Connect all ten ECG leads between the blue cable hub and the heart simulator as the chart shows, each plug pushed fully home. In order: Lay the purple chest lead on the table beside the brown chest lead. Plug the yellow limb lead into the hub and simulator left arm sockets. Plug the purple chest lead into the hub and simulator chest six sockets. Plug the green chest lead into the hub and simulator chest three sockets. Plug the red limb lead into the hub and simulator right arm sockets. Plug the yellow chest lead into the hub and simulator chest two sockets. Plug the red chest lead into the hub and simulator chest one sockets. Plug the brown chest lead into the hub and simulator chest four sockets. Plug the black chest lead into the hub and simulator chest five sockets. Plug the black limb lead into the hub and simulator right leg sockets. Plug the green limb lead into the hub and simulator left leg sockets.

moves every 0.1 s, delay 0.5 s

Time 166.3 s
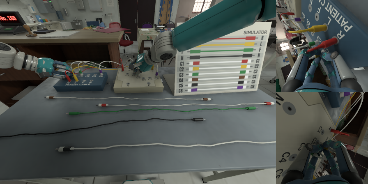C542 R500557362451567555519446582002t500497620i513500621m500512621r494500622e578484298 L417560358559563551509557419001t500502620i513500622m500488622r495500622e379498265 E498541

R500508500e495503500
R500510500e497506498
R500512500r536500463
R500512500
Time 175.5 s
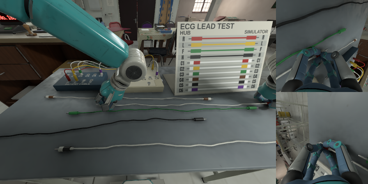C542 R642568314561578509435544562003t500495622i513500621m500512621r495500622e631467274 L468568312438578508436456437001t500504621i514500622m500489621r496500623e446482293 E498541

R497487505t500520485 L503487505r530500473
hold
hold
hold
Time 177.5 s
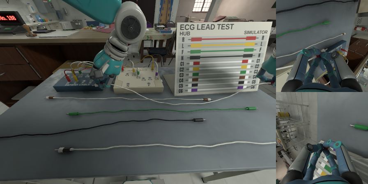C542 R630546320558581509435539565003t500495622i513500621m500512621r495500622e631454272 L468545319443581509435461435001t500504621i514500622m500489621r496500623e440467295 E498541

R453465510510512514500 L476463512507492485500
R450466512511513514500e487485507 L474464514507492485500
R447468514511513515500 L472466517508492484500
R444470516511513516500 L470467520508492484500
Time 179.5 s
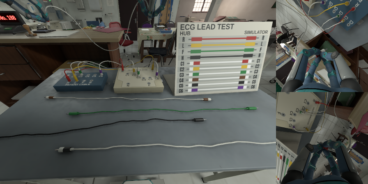C542 R512500360491579561532444576003t500496622i513500621m500512621r495500622e584443296 L410506368533580550497553416001t500504621i514500622m500489621r496500623e377456270 E498541

R500550499504504504500e492533499 L501524473e484508479
R501547487e497526499 L502518469e485499479
R501538476501500500500t500524480i467500472m500468473r533500467e503519500 L501519473e490502484
R502532469t500519486i473500481m500474481r528500477e506515500 L501525480e495510491
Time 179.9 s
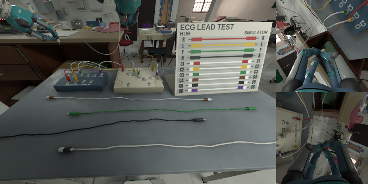C542 R492509370489569572552443563002t500496621i513500621m500512621r495500622e562454299 L408523371541569560515559421001t500504621i514500622m500489621r495500623e376470269 E498541

R502532475i474500481m500475481r527500477e503517499 L500528489e500516496
R501534486e497522497 L501527495e504520501
R500534494e494524495 L500525498e505520501
R500530498e493522494 L500521499e505518501
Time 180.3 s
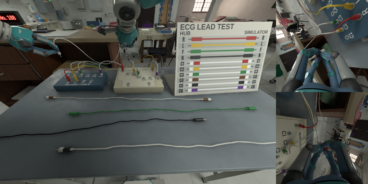C542 R490530369489565575558443558002t500496621i513500621m500512621r495500622e557468298 L409534361543564563521561424001t500504621i514500622m500489621r495500623e369475261 E498541

R500517499 L499512499e503510500
R501504499 L500502499
hold
hold
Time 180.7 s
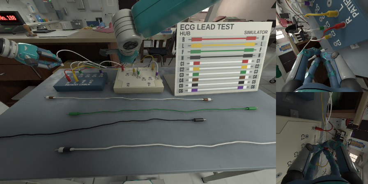C542 R491545360489564576558443557002t500496621i513500621m500512621r495500622e558477298 L409547357543564563521561423001t500504621i514500622m500489621r495500623e369481258 E498541

hold
hold
L500497499
R500497499
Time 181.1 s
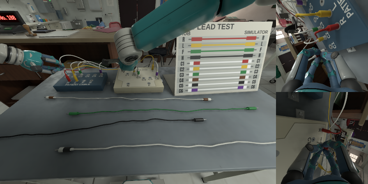C542 R491552360489564576558443557002t500496621i513500621m500512621r495500622e556483296 L409551357543564563521561424001t500504621i514500622m500489621r495500623e370486259 E498541

L501497499
hold
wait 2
R497504497 L500505496503500501500
R496510495500500501500 L500511494505500503500
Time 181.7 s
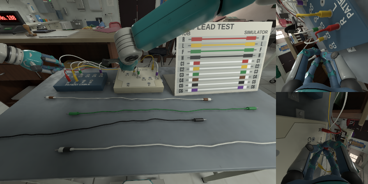C542 R491551360489564576558443557002t500496621i513500621m500512621r495500622e556482296 L409551357543564563521561423001t500504621i514500622m500489621r495500623e370486259 E498541

R497510497 L500510497
R501504501 L500503502
R503502503 L500501504
R503502503 L499502503
R501502501 L499502501
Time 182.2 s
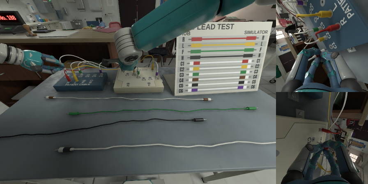C542 R490552360489564576558443557002t500496621i513500621m500512621r495500622e555483296 L409552356543564564521562424001t500504621i514500622m500489621r495500623e370486258 E498541

R500501499 L500501500
R500503499 L500502499
R500503499 L500503498
R500502499t500520485i472500479m500473479r530500474 L500503498t500481486i471500479m500527479r532500471
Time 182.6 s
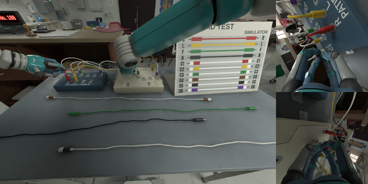C542 R490556360488564576559443557002t500496621i513500621m500512621r495500622e555486295 L409555357542563566520565426001t500504621i514500622m500489621r495500623e371489258 E498541

Rt500523482i469500475m500470475r532500469 Lt500478483i468500475m500530475r534500466
Rt500525479i466500471m500467471r535500465 Lt500476480i465500470m500533470r537500461
R500499499t500526477i465500468m500466469r536500462 Lt500475478i464500468m500534468r538500458
R500500499
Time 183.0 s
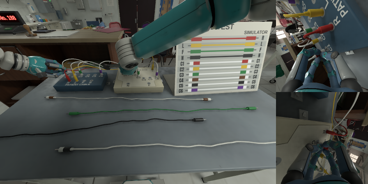C542 R490557361488564576559443557002t500496621i513500621m500512621r495500622e554487295 L409557357542562566520565426001t500504621i514500622m500489621r495500623e371491259 E498541

R500503499 L500503499t500475479
R500506499 L500506499
R500509499t500525478 L500509498
R500510499 L500511498
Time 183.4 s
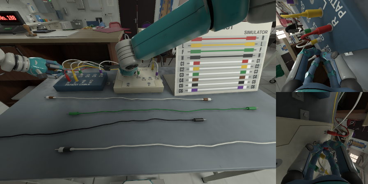C542 R490558361488564576559443557002t500497621i513500621m500512621r495500622e554488295 L409558357542562566520565426001t500504621i514500622m500489621r496500623e372492258 E498541

R500509500 L500511499
R500508499i465500469 L500509499
hold
R501508500
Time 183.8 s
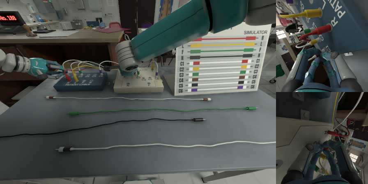C542 R490559361488564576559443557002t500497621i513500621m500512621r495500622e554489295 L409558358542562567520565427001t500503621i514500622m500489621r496500623e372493259 E498541

hold
hold
R501504500t500522482i468500473m500468473r533500468e498497500 L500504498t500478482i467500472m500531472r534500464
R501500500t500508493i481500487m500481487r518500485 L500500498t500492493i479500487m500518487r518500483
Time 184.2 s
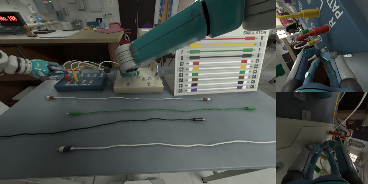C542 R490560361488563577559442556002t500497621i513500621m500512621r495500622e553490294 L409560358542561567520566427001t500503621i514500622m500489621r496500623e373495259 E498541

R500498500t500490501i499500499m500499499r495500498 L500498499t500509501i498500499m500499499r495500497
R500497500t500484503i507500502m500507502r487500501 L500497499t500516503i505500502m500492502r486500500
R500496499i508500502m500508502 L500495498i506500502m500491502r487500501
R501494499t500491502i508500502m500508502 L499493498i506500501m500491502
R501489495t500494501 L497489495i503500500
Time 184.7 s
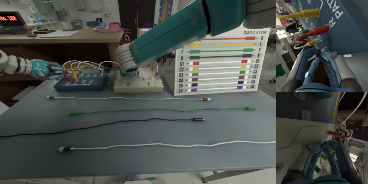C542 R490560361488563576559443557002t500497621i513500621m500512621r494500622e553490294 L409560358542562567520565427001t500503621i514500622m500489621r496500623e373495258 E498541

R502483489t500494500r496500500 L495483491t500505500i503500500r496500500
R503476482t500497500i501500500 L491477485501500500500t500503500m500499500
R503475479 L490476482t500501500i501500500
R502483486 L493483487
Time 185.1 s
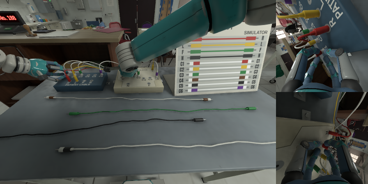C542 R490559360488564576559443557020t500484623i518500623m500518623r484500623e553488294 L409559357542562566520565426021t500517623i518500623m500482623r484500623e372493258 E498541

R501493494
L500498499
hold
R500496498 L499497498
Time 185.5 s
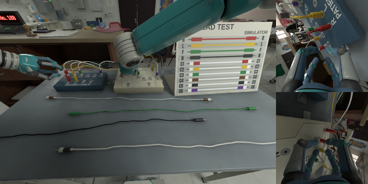C542 R491552355488564576559443557030t500478623i522500623m500521623r480500623e558484296 L405552352542562566520565427030t500522623i521500623m500478623r480500623e368487255 E498541

R501487491e501488503 L498493496
R504476483499499499500 L496487493499501501500e495484496
R511471476495495494500 L496483491497503506500e496471501
R520473472491490488500 L496480489494506513500e498462504
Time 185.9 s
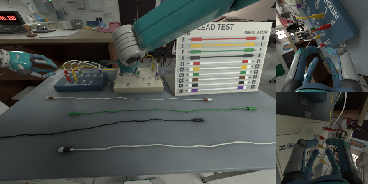C542 R492550352488564576559443557030t500478623i522500623m500522623r479500623e560481297 L404550350542562566520565427029t500521623i521500623m500478623r479500623e365484251 E498541

R532483472488486483500 L498480485491509518500
R543493473485482479500 L501483483488511522500
R551499476482479476500 L508492481486512525500
R555502480480477474500 L516501481486513527500
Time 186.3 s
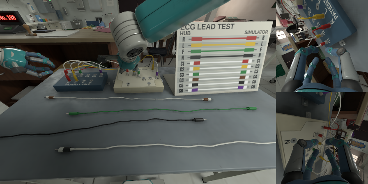C542 R493543348488566575557443559030t500478623i522500623m500522623r479500623e562476299 L403546348541564565518564426029t500521623i521500623m500478623r479500623e364480251 E498541

R558505484478476472500 L520508482485514529500
R559506488478475471500e516480495 L521512485484514531500
R558507490478475472500 L521515487484514531500e532499541
R557510491478475472500 L521516487484515530500
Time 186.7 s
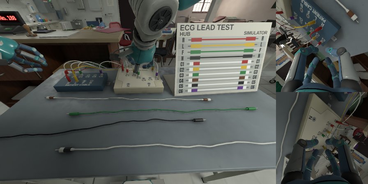C542 R508538336493581558526445579030t500478623i522500623m500522623r479500623e573461300 L402541341528582550489554417029t500521623i521500623m500478623r479500623e364465253 E498541

R553517490478476472500 L519516488485514529500
R547522490480478473500 L516517489486513528500
R540526489482479476500 L513518490487512526500
R534527490484481479500e483522505 L512518492488511523500
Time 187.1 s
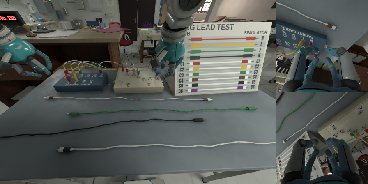C542 R533541329513594531477472593030t500478623i522500623m500522623r479500623e583450298 L409545334496596528454523414029t500521623i521500623m500478623r479500623e371461264 E498541

R528525491488485483500 L509515493491508518500
R522521492491490488500 L507513494493506512500
R513512494495494493500 L504508495496503506500
L502501498499501502500
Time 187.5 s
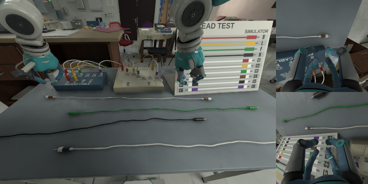C542 R555548324543589512444517581030t500478623i522500623m500522623r479500623e584452298 L415552329459590513436481425029t500521623i521500623m500478623r479500623e388463281 E498541

R500498499 L500499499
hold
R500499499
hold
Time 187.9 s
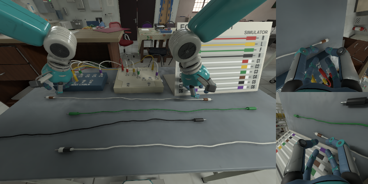C542 R567559320561579507436543564030t500478623i522500623m500522623r479500623e579462300 L418559326440579508436457437029t500521623i521500623m500478623r479500623e404471289 E498541

R500500499 L500499499
L500500499
R500500499
L500499499
hold
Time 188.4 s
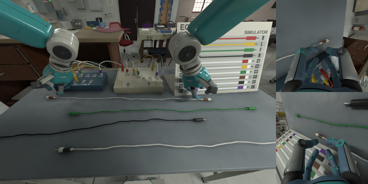C542 R567560320561579507436544563030t500478623i522500623m500522623r479500623e579463300 L418559326439579508436456437029t500521623i521500623m500478623r479500623e405472290 E498541

hold
L488503497
R503500499 L476507494500501500500
R518507500500501500500 L475509493
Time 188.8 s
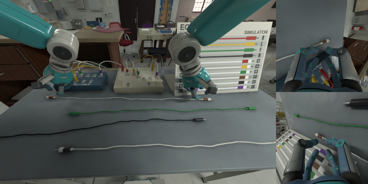C542 R567560320561579507436544563030t500478623i522500623m500522623r479500623e579463300 L418560326439579508436457437029t500521623i521500623m500478623r479500623e405472290 E498541

R533514501 L481509495500501500500
R531516501 L486510497
R518514500e516514497 L488511499
R508508499e510512498 L491508499
R504504499t500504500i495500500m500495500r504500500e505509499 L496505499t500495500i496500500m500505500r504500500
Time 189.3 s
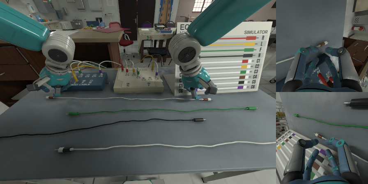C542 R568560320561579508436544563030t500478623i522500623m500522623r479500623e579463300 L413562325439579508435456437029t500521623i521500623m500478623r479500623e401472288 E498541

R500504499t500505500e499506500 L501503499i495500500
R498504498t500505500i495500500m500495500r505500500 L503504499t500495500i495500500m500505500r505500500
R498503498t500505500i496500500m500496500r505500500 L503503499t500495500i495500500m500504500r505500500
Rt500505500i502500501m500502501r505500500 Lt500495500i501500501m500499501r505500500
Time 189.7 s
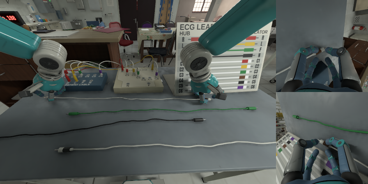C542 R579567321561579507436544564030t500478623i522500623m500522623r479500623e586468299 L406567324439579508435456438029t500521623i521500623m500478623r479500623e398475286 E498541

R499503499t500505500r505500500 L501502499t500495500r505500500
Rt500505500r505500500 Lt500495500r505500500
Rt500505500r505500500 Lt500495500r505500500
Rt500505500r505500500 L501503499t500495500r505500500
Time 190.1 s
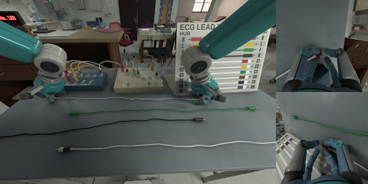C542 R579569321561579507437544564019t500483623i516500622m500515622r482500623e587470299 L406569325439579509435457438018t500516623i516500623m500484623r482500623e398476286 E498541

R499503499t500505500r505500500 Lt500494500r505500500
R499504499t500501500r506500500 Lt500499500r506500500
Rt500500499r506500499 Lt500498499i501500500m500499500r505500499
Rt500513492i486500493m500486493r517500489 L501504499t500486491i484500491m500516491r518500488
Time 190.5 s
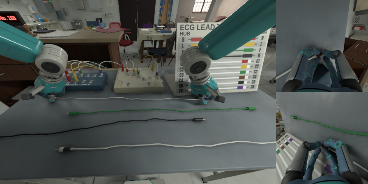C542 R579569321561579507437544564013t500489623i515500622m500515622r488500623e587470299 L406569325439579509435457438012t500510623i515500623m500485623r488500623e399477287 E498541

Rt500524483i472500480m500472480r530500473 Lt500475482i470500479m500530479r531500473
Rt500530475i463500467m500463467r537500459 Lt500469473i462500467m500538467r538500459
Ri464500468m500465469 Lm500536468
Rt500528476r536500462 Lt500472475m500536468r536500462
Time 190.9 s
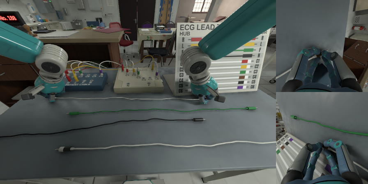C542 R579569321561579507437544564009t500492624i515500622m500515622r492500624e587470299 L406569325439579509435457437008t500507625i515500623m500485623r492500624e399477287 E498541

hold
R499500499 L501500499
R499494499 L501494499e498493500
R498482499 L502481500e498483501
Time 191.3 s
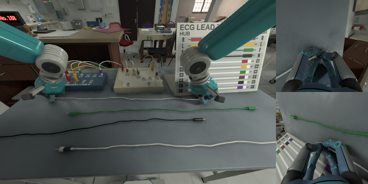C542 R579569321562578507437544564004t500494622i513500621m500512621r495500623e587470299 L406569325439578509435456437004t500505623i513500622m500488621r494500623e399477287 E498541

R496467499t500524480i467500473m500468473r533500467 L504467500t500477481i467500472m500533472r534500467e494476499
R494461499t500519486i473500481m500474481r527500477 L506461499t500482487i473500480m500527480r528500476e495474499
R492464498 L508464499e496477499
R494474500 L506474500
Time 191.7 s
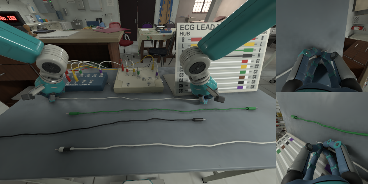C542 R579569321562578507437544564003t500495622i513500621m500512621r495500622e587470299 L406569325438578509435456438002t500504622i512500622m500488622r495500622e399477287 E498541

R498488499 L503488499
hold
hold
Lm500528480
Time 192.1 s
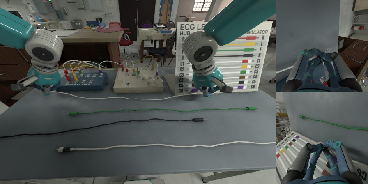C542 R577558321561579507436544564003t500496621i513500621m500512621r495500622e589461298 L408558324439579509435457438001t500502621i512500622m500487622r494500622e397468286 E498541

hold
R495489501501502502500 L502490501502498499500
R487474505503504505500 L506475505505495496500
R480462508506506508500 L508464508509490493500
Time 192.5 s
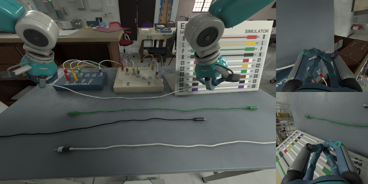C542 R576550321561579507436544564003t500496622i513500621m500512621r495500622e589456298 L409550324439579508435456438001t500502621i512500622m500487622r494500623e396463286 E498541

R478457509508509512500e508471493 L508460509512486490500
R477455510509511514500e511470491 L509458509514483488500
R476453511509512516500e513472489 L510456510516481487500
R474453513510512517500 L511456511517480486500
R470453516512513519500 L513454514518479485500
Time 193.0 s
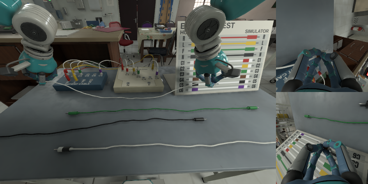C542 R573546322559581507437540566003t500495622i513500621m500512621r495500622e590453297 L411546325441580509436460434001t500502621i512500622m500487622r494500623e395460285 E498541

R466455521513515520500 L515454519520477483500
R463460525512515520500 L517457523521476483500
R459465531513515521500e492493499 L518461529521475483500e503489499
R457472535513515522500e487497503 L521467535521475483500t500481485i471500478m500529477r531500473e509493505
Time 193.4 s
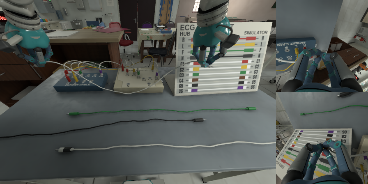C542 R563528327542590510442518579003t500496622i513500621m500512621r495500622e594441293 L415530330453587513450486415001t500502621i512500622m500487622r494500623e390451281 E498541

R456479539513516522500t500521484i471500479m500472479r529500474 L523475540521476482500t500482487i473500480m500528480r529500476e513500510
R455485542513516522500t500523482i468500475m500469475r532500470 L524484544522475482500t500481486i471500478m500529478r530500474e517505514
R456496543513515521500t500525479i466500471m500467471r534500465 L522498544521475483500t500481485
R458506543513515520500t500526477i464500468m500465468r535500462 L520513541521476483500t500479482i468500473m500532473r533500468
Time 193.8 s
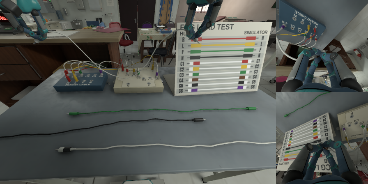C542 R548510336519596521459488591003t500496622i513500621m500512621r495500622e597435290 L422511338468591526482521404001t500502621i512500622m500487622r494500623e387445277 E498541

R467523537513514519500m500465469r535500463 L514529532520478484500t500476479i465500469m500535469r536500464
R477540529513513519500 L507541522519479485500t500475478i464500467m500536467r537500462
R489553515512512517500t500526478 L502549510517480486500t500476478
R497556500510511516500e504538506 L501550501516482488500e500536503
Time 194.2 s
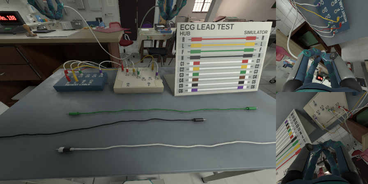C542 R528500353495592538489462592003t500496621i513500621m500512621r495500622e589435293 L432501355479587544526549417001t500502621i512500622m500487622r494500623e392444280 E498541

R501550481508510514500e506522502 L501543487514484489500e496531498
R501536463507508511500t500523482i468500473m500468473r533500468e522535499 L501532473512487491500t500481485i470500476m500531476r532500472e490525494
R500524454506505508500t500518487i474500481m500474481r527500477e528538497 L500527467509491494500t500483487i473500480m500528479r529500476
R502521455503503505500t500519486i472500479m500473479r529500474e519530497 L501527469504496497500
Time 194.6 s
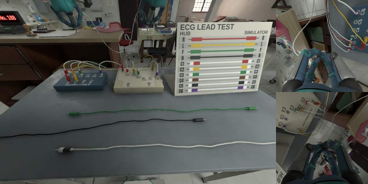C542 R514509370480580557521447582002t500496621i513500621m500512621r495500622e580447298 L438511371481577562563557448000t500501621i512500622m500487622r494500622e399456286 E498541

R501524466t500518487i473500481m500474481r528500476e507521498 L501528478
R501532478 L499532488
R500534488 L500530495
R501533495 L500528497
